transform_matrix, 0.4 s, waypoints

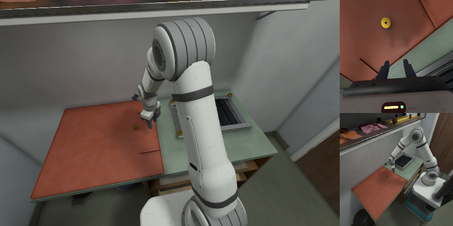R 517 128 900, 0 -1 -100, 81 -59 0, 39. Base. Camera 2 135 1519, 67 -13 -73, -19 -98 0
matrix: 0.588 0.809 0.000 0.517 0.809 -0.588 -0.008 0.128 -0.006 0.004 -1.000 0.900; gripper: 0.039
base: 0.000 0.000 0.000

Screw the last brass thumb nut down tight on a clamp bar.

matrix: 0.256 0.967 0.000 0.560 0.967 -0.256 0.002 0.221 0.002 0.000 -1.000 0.883
